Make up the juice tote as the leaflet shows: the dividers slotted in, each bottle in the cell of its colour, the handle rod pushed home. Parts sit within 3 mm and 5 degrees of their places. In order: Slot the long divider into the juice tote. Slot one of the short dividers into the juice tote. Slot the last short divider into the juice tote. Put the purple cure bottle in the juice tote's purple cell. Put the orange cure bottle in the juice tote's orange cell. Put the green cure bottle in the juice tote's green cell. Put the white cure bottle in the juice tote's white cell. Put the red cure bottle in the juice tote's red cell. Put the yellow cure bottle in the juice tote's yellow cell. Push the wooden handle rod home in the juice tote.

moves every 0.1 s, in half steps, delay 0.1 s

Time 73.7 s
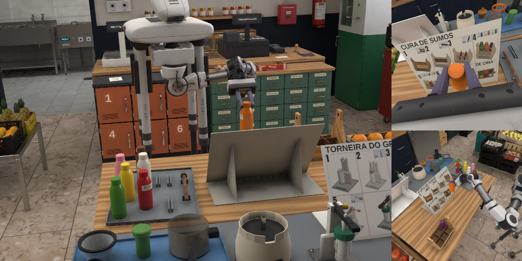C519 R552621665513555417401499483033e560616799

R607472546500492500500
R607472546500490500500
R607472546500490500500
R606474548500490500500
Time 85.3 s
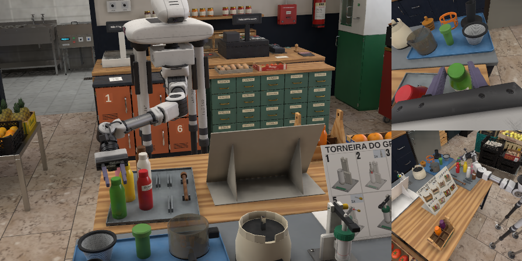C519 R428663584526551418405499469047e475629696

R500498500500500500460
R500500500500500500460
R500500500500500500460
R500500500500500500460
R500500500500500500490
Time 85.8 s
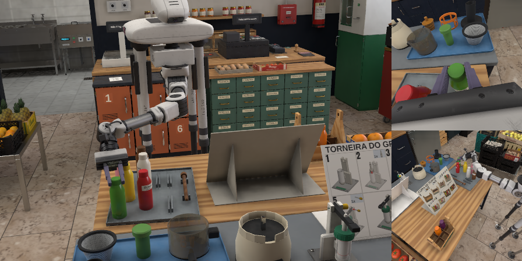C519 R428663583526551418405499469033e475629696

R500500500500500500490
R500500500500500500490
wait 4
R500490500
R500476500
R500450500
R502430501
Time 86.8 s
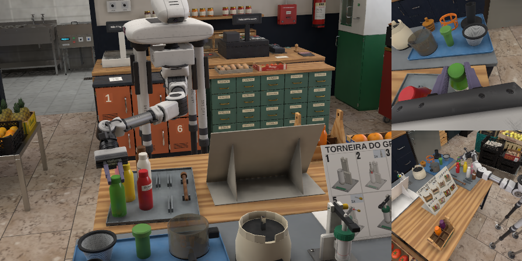C519 R428659583526551418405499469033e475627696

R502406501
R500392500
R499382502
R499380502
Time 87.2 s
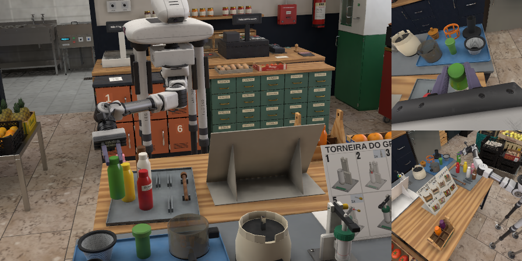C519 R428638584526551418405499469033e474617697

R500378500
R500380500
R506388505498498499500
R518400510498496499500
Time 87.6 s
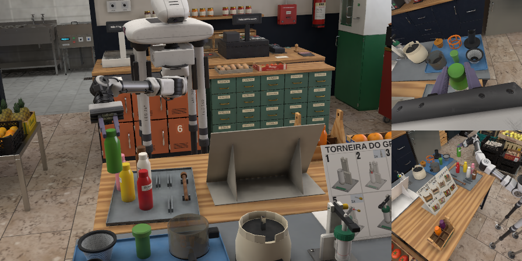C519 R428614584526551418405499469033e470605699

R536424520498492499500
R556446529499488502500
R579470540499484502500
R595488549500480500500
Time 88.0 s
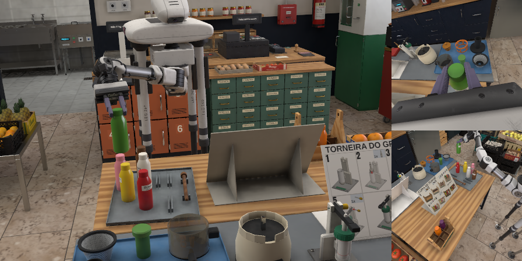C519 R438602590532551420408499462033e477599701

R604502554500476500500
R607508556500476500500
R610510556500476500500
R611508557500476500500
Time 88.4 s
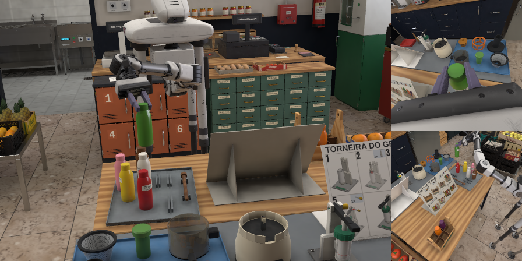C519 R460603601545550426415499448033e496597705

R610508556500476500500
R608508558500476500500
R608508558500474500500
R608508558500474500500
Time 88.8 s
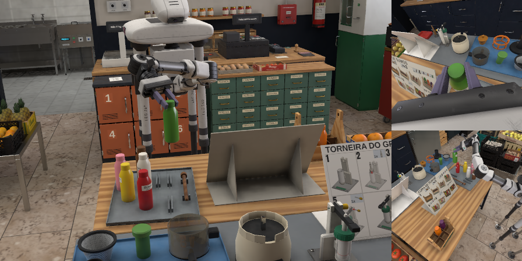C519 R482604613557550435425500434033e512597712

R608508558500476500500
R610508559500476500500
R610508559500476500500
R607508559500476500500
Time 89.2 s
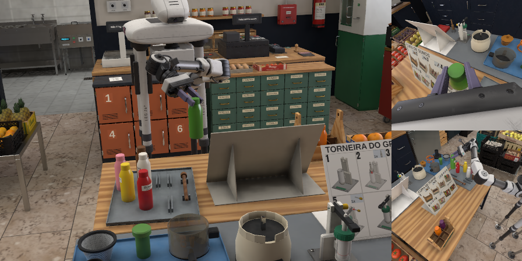C519 R504606625567550445437500423033e525597721

R607508559500476500500
R607508559500474500500
R606508558500476500500
R606508558500476500500
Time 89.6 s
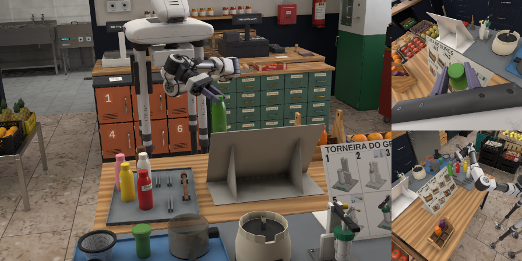C519 R525608637575550457451500413033e536597732

R606506558500476500500
R606506558500476500500e535482561
R606506558500476500500e531480560
R606506558500476500500
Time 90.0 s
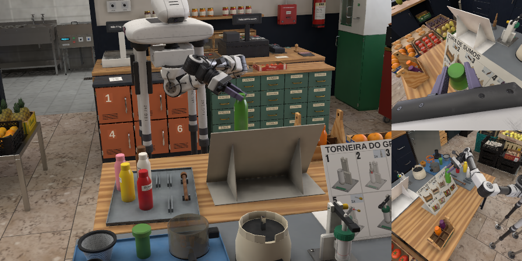C519 R547609650581550470466500406033e544595744

R604506557499476502500
R606506558500476500500
R604506559500476500500
R604506559500478500500
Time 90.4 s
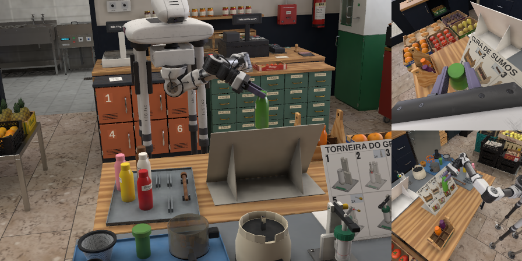C519 R569611662585551485482500402033e550597754

R604506557500478500500
R604506557500476500500
R603506558500476500500
R603506558500476500500
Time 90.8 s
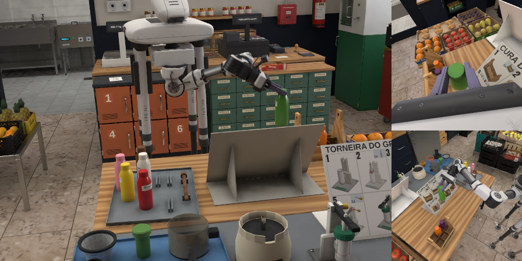C519 R590613674586551499499499400033e553598762

R604506559500478500500
R604506557498478499500
R603506558500478497500
R603506558501476498500
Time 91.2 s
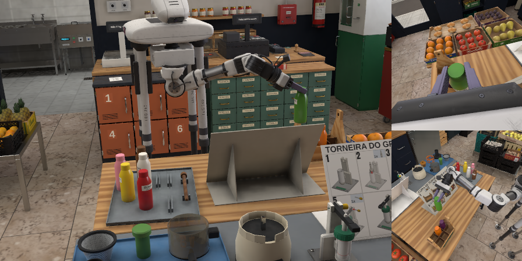C519 R612614686585551512515499401033e555600767

R603506558500476500500
R603506555500478500500
R600508556500478500500
R595512552500478500500
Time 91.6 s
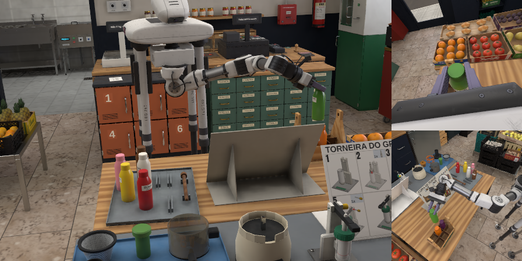C519 R633616698582551527532499405033e556602766

R582526546500482500500
R567544536500486500500
R546564523501490498500
R528580513
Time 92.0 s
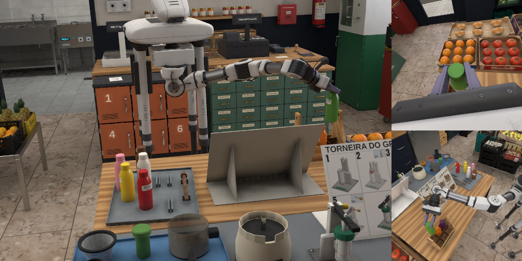C519 R648625706578551536542499409033e556608762

R510584503500498500500
R502574501
R498554499
R498534499
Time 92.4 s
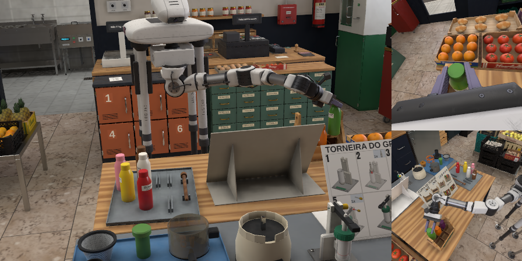C519 R649640707578551537543499410033e557615763

R498514499
hold
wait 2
R500500500
R502504501
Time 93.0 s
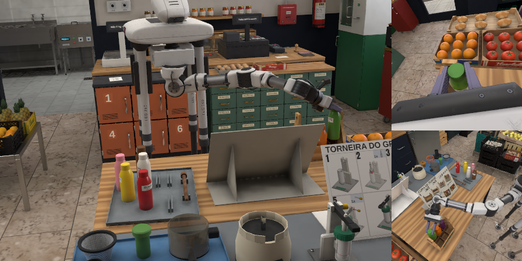C519 R649642707577551537543499410033e558616763

R503514500
R503524500
R501538498
R500548500
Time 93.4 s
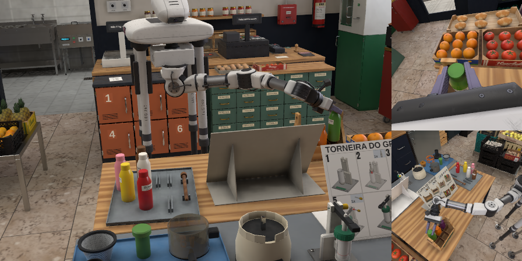C519 R650646707577551537543499410033e558619762

R500556500
R500556500
R500548500
R499538502e500506500
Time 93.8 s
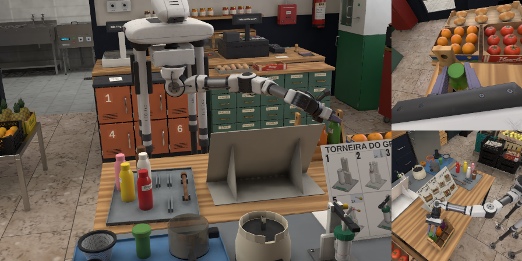C519 R650658707577551537544500410033e558624762

R499522502e500498500
R498510499e498496499
R498504499
hold
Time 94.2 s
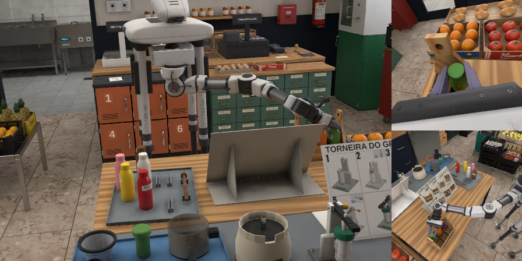C519 R650662707577551537544500410033e558624762

hold
R500500500500500500514
R500500500500500500511
hold
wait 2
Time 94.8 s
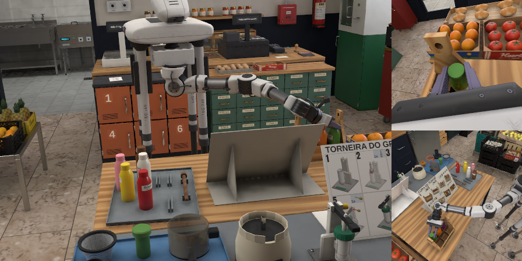C519 R650662707578551537544500410041e558624762

hold
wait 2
R496494499
R488484495
R477468491
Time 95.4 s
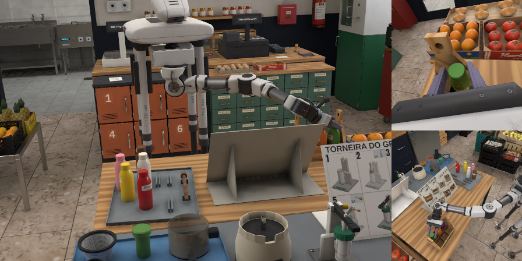C519 R649661706578551537543499410044e558623763

R468456486
R456442481
R445430475
R434428470499502502500
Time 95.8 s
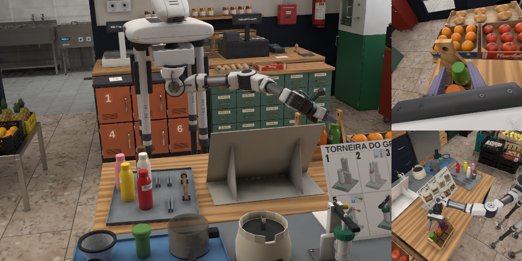C519 R640649703578551537543499410044e558617763

R423432467499506502500e492446506
R415446467499510504500e492444509
R407460468499512507505e492452512
R399478467498518509500
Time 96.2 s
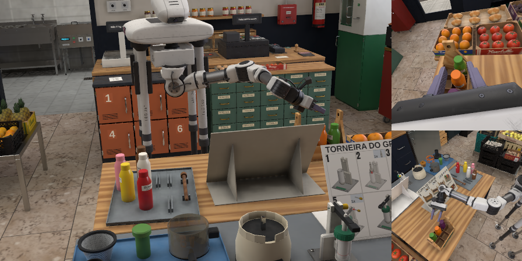C519 R623638696579553531537499407044e557606765

R394492468497522510500
R389502467497524513500
R385508466497526513503
R383510464498526514500
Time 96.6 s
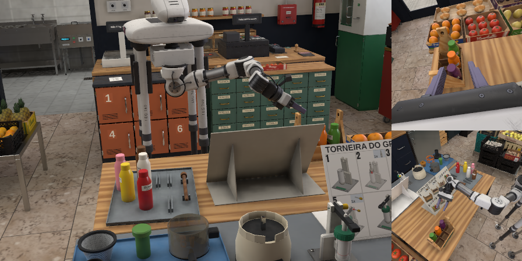C519 R600637689579560516521500402049e557604769

R383510464498526514500e495488496
R382510463498526514500e494486492
R382510466500528513500
R382510466500528513500
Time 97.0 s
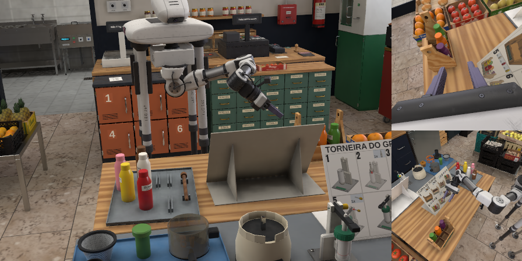C519 R577639681575566501502500400047e556602768

R382510466501526514503e487476476
R381510465501526514500e483472470
R381510467502526513504
R379510466504528514500
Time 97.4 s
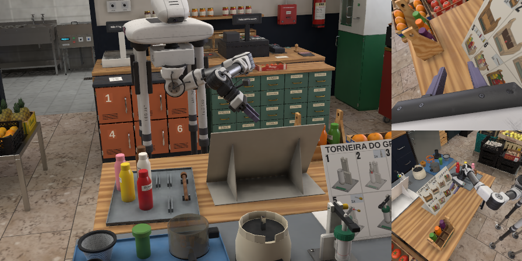C519 R552640674568572488483500402047e553598762

R381510467504528514505
R381508467504528514500
R382508469504526514500
R381508467505526512500
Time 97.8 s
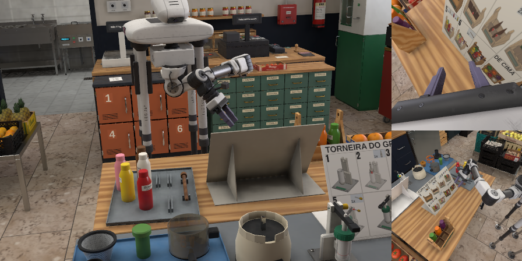C519 R528642667557579478464500407052e550599752

R380508469504528511500
R380508469505528512500
R381508470507526511503
R382508469507526511500
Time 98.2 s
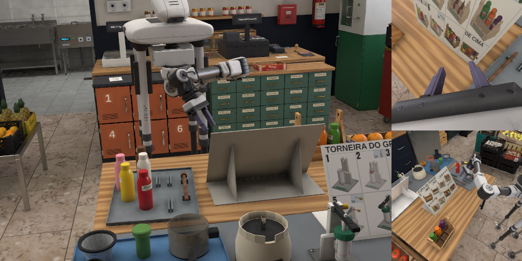C519 R503644661546584471447500415052e543600738

R381510470507528511504
R381508470508528509500
R380508472508528509500
R380508472508526509500
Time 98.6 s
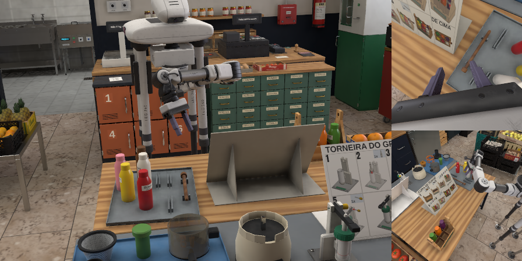C519 R479645654534588468431500427056e532601725

R381508473509526511500
R385510471509526508500e436520443
R393514472509526508505
R407522474508522506500
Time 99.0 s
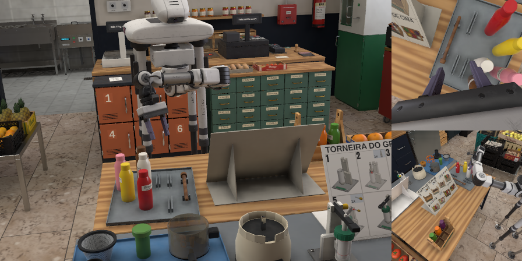C519 R455647648523592469419500441056e518604713

R424526475506518505500
R447528479505514504497
R466528482503510503500
R485526487
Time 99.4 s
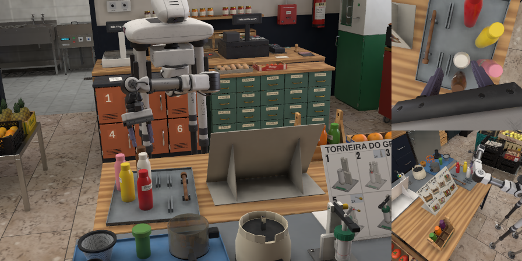C519 R443653644517594471413500450061e510608707

R494520492500502500507
R500510494499502502514
hold
R502500501500500500500
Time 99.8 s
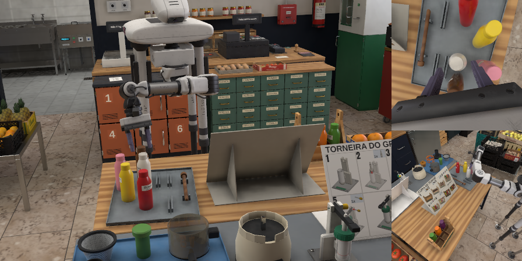C519 R442656643516594470413499451072e510609707

R502500501500498500485
R500500500
R500500500500500500500
hold
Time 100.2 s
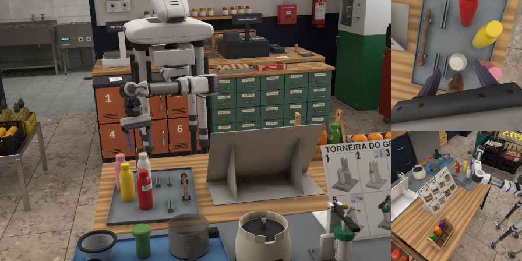C519 R442656643516594470413500451057e509609707

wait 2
R501504498
R501510496500500500496
R502518494
R504524493500500500492
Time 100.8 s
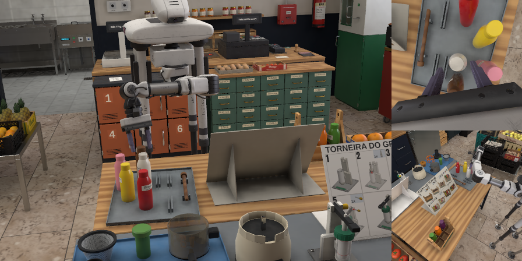C519 R442657642516594470413500451056e509610706

R505526491
R505524491
R504520493
R502514494
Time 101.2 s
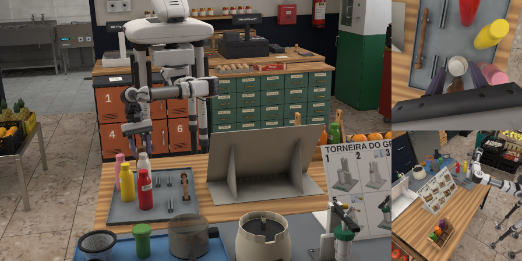C519 R443662641516594470413500451049e510613706

hold
R500502500500500500503
R499500502500500500460
R500500500500500500460
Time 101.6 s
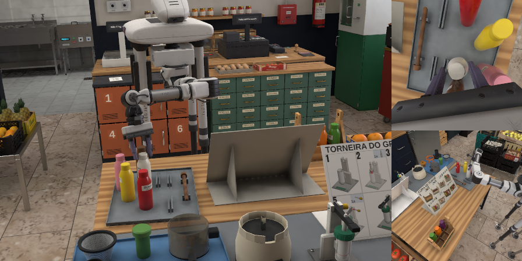C519 R444663640517594470413500451049e510613706

R500500500500500500460
R500500500500500500460
R500500500500500500467
hold
